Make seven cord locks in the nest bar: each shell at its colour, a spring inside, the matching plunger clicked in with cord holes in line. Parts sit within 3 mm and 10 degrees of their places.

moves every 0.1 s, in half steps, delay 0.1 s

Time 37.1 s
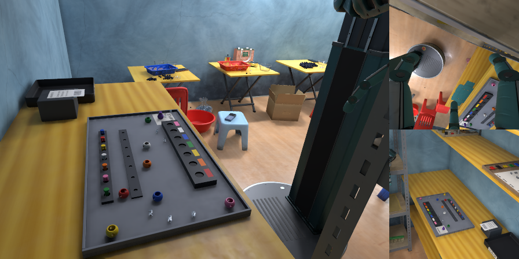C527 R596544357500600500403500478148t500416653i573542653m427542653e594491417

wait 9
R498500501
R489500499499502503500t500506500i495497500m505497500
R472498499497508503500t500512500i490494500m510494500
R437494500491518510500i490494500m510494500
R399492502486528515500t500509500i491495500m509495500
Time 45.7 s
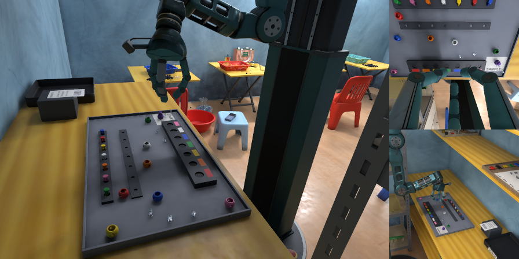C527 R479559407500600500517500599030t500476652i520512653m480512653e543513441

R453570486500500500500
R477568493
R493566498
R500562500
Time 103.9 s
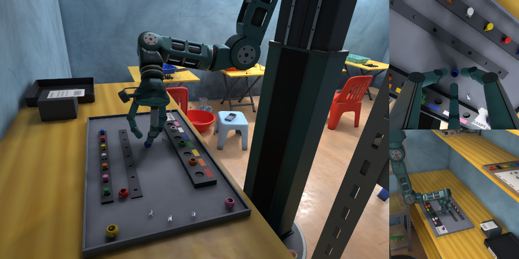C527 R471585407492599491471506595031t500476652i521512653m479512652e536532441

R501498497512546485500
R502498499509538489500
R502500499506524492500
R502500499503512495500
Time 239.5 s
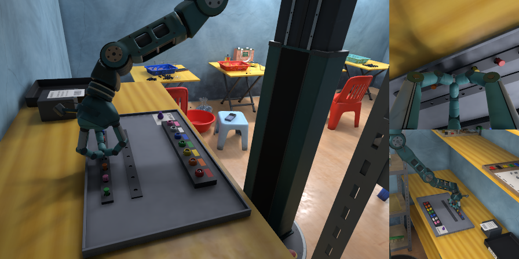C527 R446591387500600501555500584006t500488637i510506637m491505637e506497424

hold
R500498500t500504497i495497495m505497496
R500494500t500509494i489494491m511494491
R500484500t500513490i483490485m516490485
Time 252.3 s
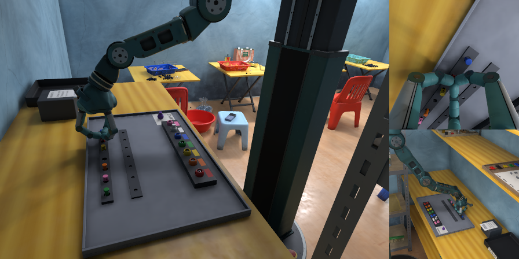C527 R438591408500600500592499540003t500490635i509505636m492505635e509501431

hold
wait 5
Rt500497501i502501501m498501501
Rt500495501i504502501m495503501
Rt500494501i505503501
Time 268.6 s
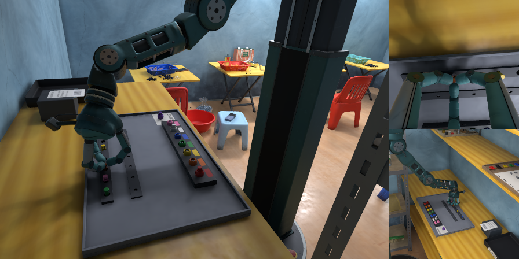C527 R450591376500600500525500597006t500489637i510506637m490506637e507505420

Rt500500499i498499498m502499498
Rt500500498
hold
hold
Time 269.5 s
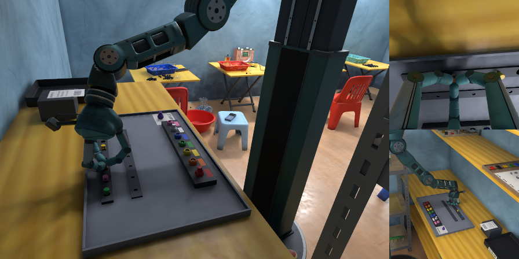C527 R450591376500600500525500597006t500488637i510506637m490506637e507505420

R500484500t500518486i478487479m522487479
R504476501t500519484i477487476m523487476
R513468502
R527468506
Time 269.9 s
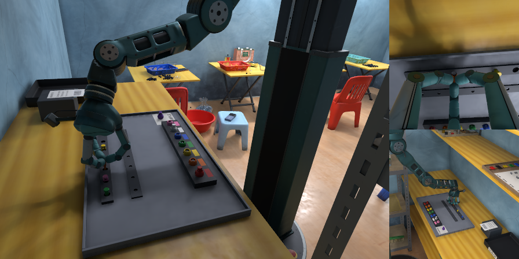C527 R451588376500600500525500597006t500489637i510506637m490506637e511508422

R548472511500498500500
R569482517
R587490521500498500500
R601496523
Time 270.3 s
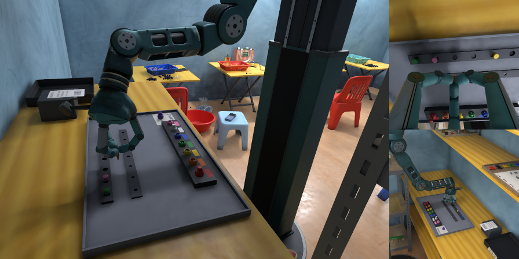C527 R462582379500600500524500597006t500489637i510506637m490506637e526516429

R608500525499498498500
R608502525499496498500
R601502525
R589500521502498499500
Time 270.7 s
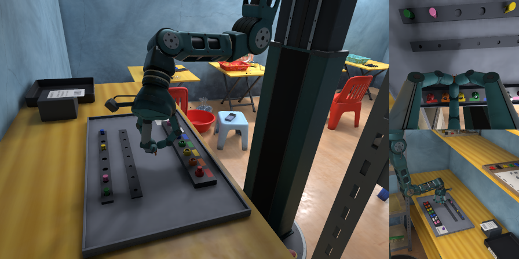C527 R485582384500600500522500598006t500489637i510506637m490506637e546521440

R568500515
R548502511500498500500
R528502508
R513500502
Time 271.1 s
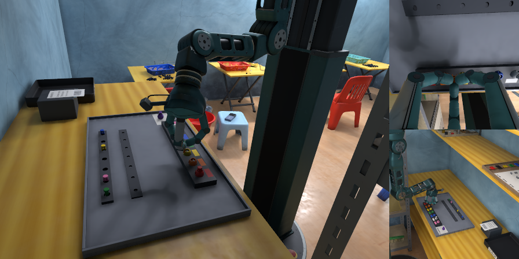C527 R499582387499600500521500598006t500489637i510506637m490506637e555521446

R504500499499500498500
R500500500
hold
hold
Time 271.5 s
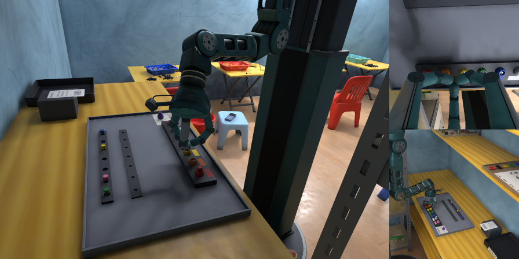C527 R500582388500600500521500598006t500489637i510506637m490506637e555521446

R500500500
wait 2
R503502495
R507502489500502500500
R511502484
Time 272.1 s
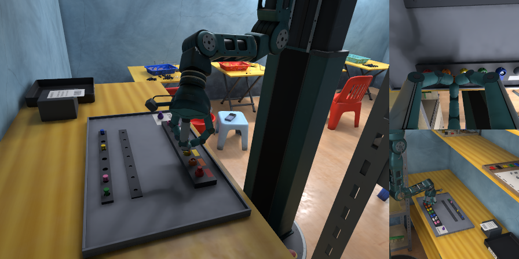C527 R501582387500600500521500598006t500489637i510506637m490506637e555521446

R514504480500504500500
R511506482
R508508487
R504508494
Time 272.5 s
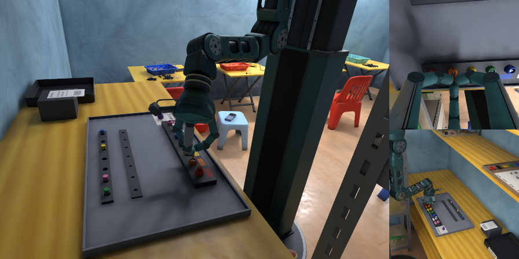C527 R503584383500600500523500597006t500489637i510506637m490506637e554521446

R502506499
R500506500
R500508500
R500508500
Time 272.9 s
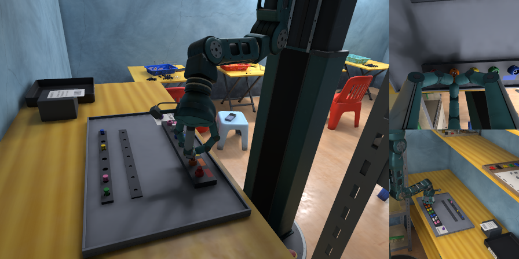C527 R503585383500600500523500597006t500489637i510506637m490506637e554521446

R500508500
R500508500
hold
R500502500
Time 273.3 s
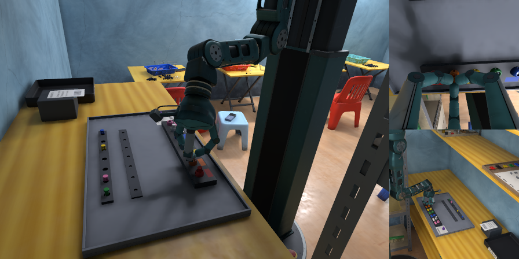C527 R503587383500600500523500597006t500489637i510506637m490506637e554521446

hold
hold
hold
hold
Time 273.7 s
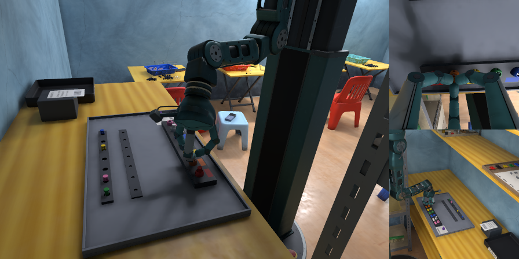C527 R503587383500600500523500597006t500489637i510506637m490506637e554521446

R500502500
R500504500t500519482i477486477m523486476
R500506500
R501508502
R501512504
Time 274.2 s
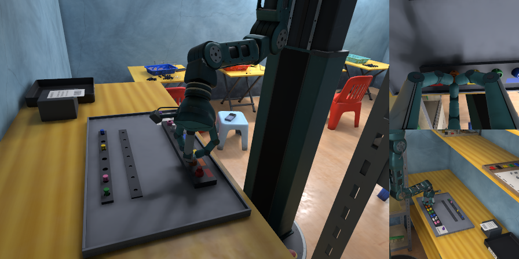C527 R503587383500600499523501597006t500489637i510506637m490506637e554521446

R502516506499502498500
R504520505
R504524505
R506526504t500518484i477487476
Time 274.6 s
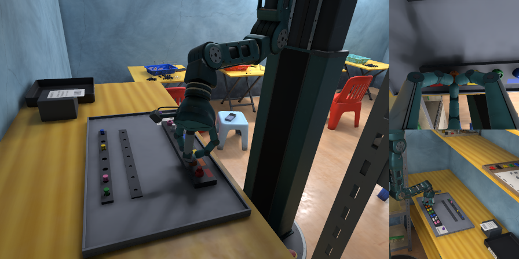C527 R503588383500600498524502597006t500489636i510506637m490506636e554521446

R506526506
hold
hold
R503518503
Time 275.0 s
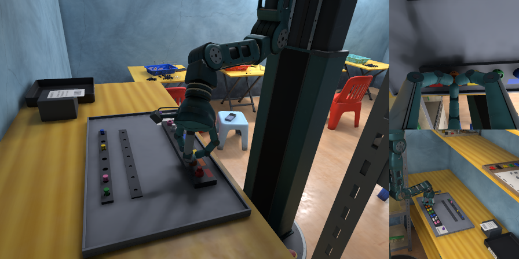C527 R503588383500600498524502597006t500489636i510506636m490506636e554521446

R503510503
R503506501
R500500500
R500498500
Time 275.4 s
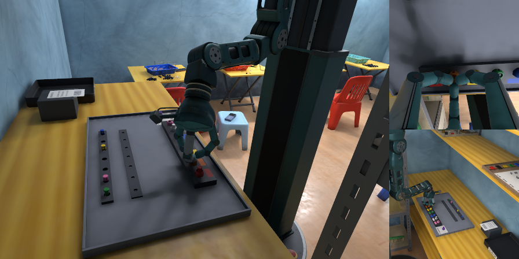C527 R503588383501600499524501597006t500489636i510506636m490506637e554521446

hold
hold
hold
R499498498500502500500t500516487i479488480m521488480
R499498498500504500500t500515489i481489483m519489483
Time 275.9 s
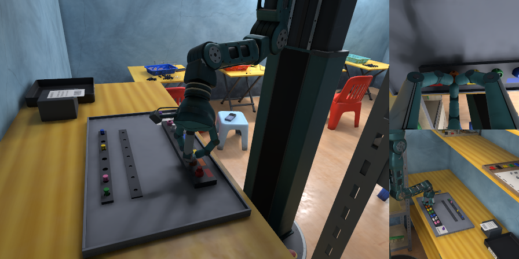C527 R503588383501600499524501597006t500489636i510506636m490506637e554521446

R500500500500504500500t500513490i483490485m517490484
R501502502500504500500t500510493i487492489m513492489
R500500500500504500500t500503498i495497497m505497497
Rt500499500i501500500m499500500
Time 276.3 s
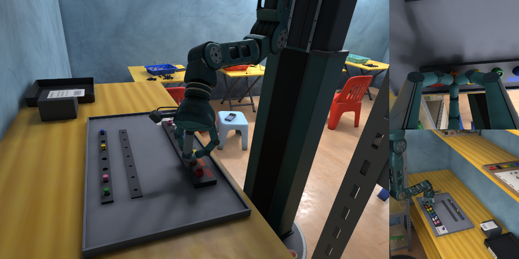C527 R503588383501600499527501596006t500489637i510506637m490506637e554521446

Rt500498500
Rt500497500i502501500m498501500
Rt500496500i503502500m496502500
hold
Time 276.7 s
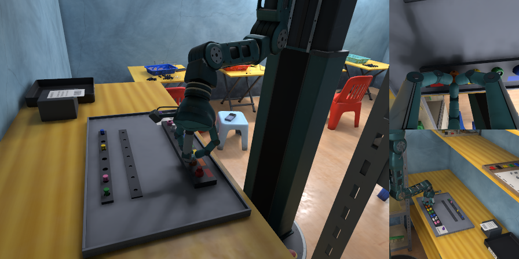C527 R503587383501600499527501596009t500486637i511506637m489506637e554521446

hold
Rt500499500i502501500m498501500
R500496500t500498500i503502500m498501500
R497490499
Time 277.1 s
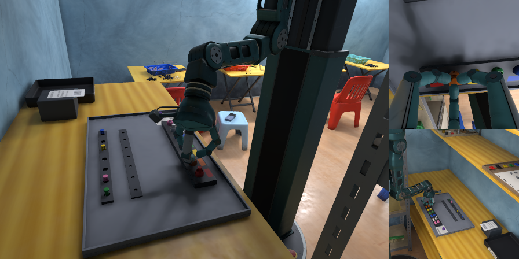C527 R503587383501600499527501596015t500484637i513508637m486508637e554521446

R484488491500502500500
R466488480500506500500
R441492463501510502500
R419496447501514502500
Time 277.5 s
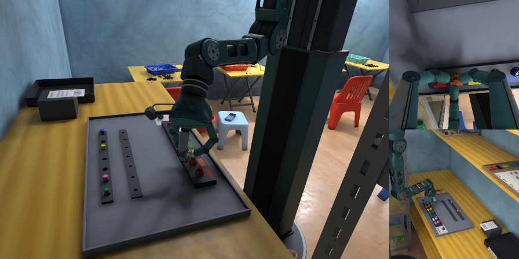C527 R498585380501600499530501595019t500482637i516509637m485509637e549521441

R403500438500518500500
R396500436502520499500
R395500432500518500500
R398502435501518502500
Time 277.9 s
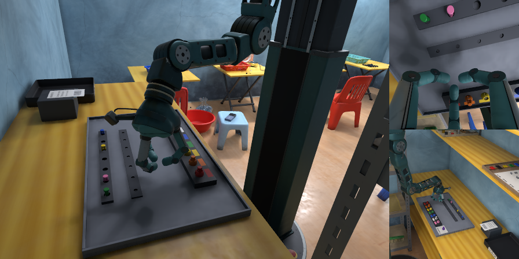C527 R477585366501600500543500590019t500482637i516509637m485509637e530516424

R412508445501516502500
R433514457499512503500
R459516474499508503500
R479512488
